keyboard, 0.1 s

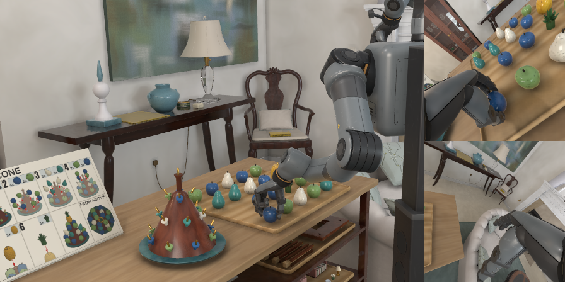R 615 139 1889, 0 100 0, -4 0 100, 96, tips 17 -13 122, 29 106 123, 6 107 125, -18 107 121. L 167 608 1547, 0 100 0, 73 0 -69, 44, tips 17 -16 124, 26 -76 125, 6 -76 124, -13 -40 63. Base. Camera 645, -1 23 97, 100 4 0

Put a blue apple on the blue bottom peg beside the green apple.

L> a4 r10 s2 j1 x15
